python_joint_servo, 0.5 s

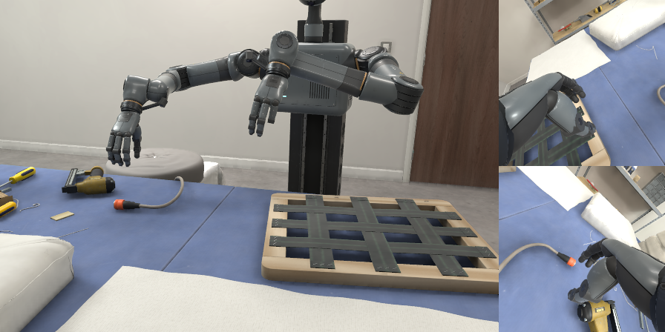R joints 11 78 -15 107 68 -55 18, 578 -422 131, -2 0 -100, 99 14 -2, 62, tips 17 8 124, 27 86 125, 6 87 125, -16 87 121. L joints 67 38 -53 113 49 -97 91, 568 -22 256, -6 -21 -98, -98 -18 9, 56, tips 17 -9 124, 27 -82 124, 6 -82 125, -13 -40 67. Torso joints 579. Camera 1606 341 481, -90 -33 -29, -35 94 1
right.servo_j([0.194, 1.367, -0.258, 1.865, 1.180, -0.956, 0.312])
right.gripper.move(0.062)
right.move_thumb(0.017, 0.008, 0.124)
right.move_index(0.027, 0.086, 0.125)
right.move_middle(0.006, 0.087, 0.125)
right.move_ring(-0.016, 0.087, 0.121)
left.servo_j([1.168, 0.655, -0.924, 1.968, 0.848, -1.691, 1.581])
left.gripper.move(0.056)
left.move_thumb(0.017, -0.009, 0.124)
left.move_index(0.027, -0.082, 0.124)
left.move_middle(0.006, -0.082, 0.125)
left.move_ring(-0.013, -0.040, 0.067)
torso.move(0.579)

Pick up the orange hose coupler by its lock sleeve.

right.servo_j([0.548, 1.058, -0.518, 1.436, 1.120, -0.928, 0.067])
right.move_thumb(0.017, 0.007, 0.124)
right.move_middle(0.006, 0.086, 0.125)
left.servo_j([1.048, 0.682, -0.940, 2.061, 0.800, -1.652, 1.731])
left.gripper.move(0.053)
left.move_thumb(0.017, -0.011, 0.124)
left.move_index(0.027, -0.080, 0.125)
left.move_middle(0.006, -0.081, 0.125)
torso.move(0.578)
